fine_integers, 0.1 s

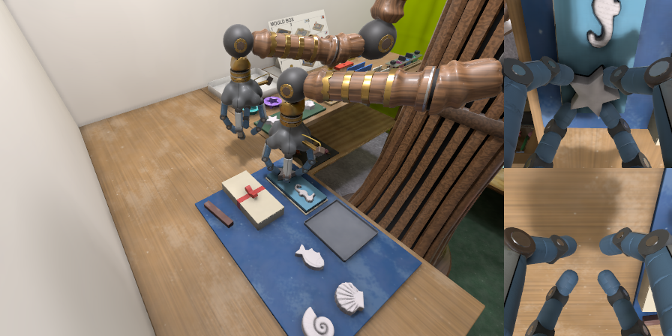R 545 -408 928, 0 0 -100, 71 71 0, 43, tips 0 -31 179, 31 0 179, 0 31 179, -31 0 178. L 519 -210 867, 0 1 -100, 69 72 1, 47, tips 0 34 178, 35 0 178, 1 -33 178, -31 0 178. Base. Camera 934 208 1418, -41 -61 -68, -81 58 -3
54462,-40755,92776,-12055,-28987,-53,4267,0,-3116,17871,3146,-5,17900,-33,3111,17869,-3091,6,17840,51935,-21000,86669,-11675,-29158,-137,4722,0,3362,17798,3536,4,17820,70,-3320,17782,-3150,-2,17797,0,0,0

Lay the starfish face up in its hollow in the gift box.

54453,-40721,92790,-12058,-28997,-44,4263,0,-3114,17876,3194,-5,17867,-20,3064,17872,-3079,-2,17844,51924,-21029,86396,-11676,-29162,-137,3248,0,2324,17305,1695,3,16994,236,-1705,17014,-1847,-247,17261,2,-1,-3
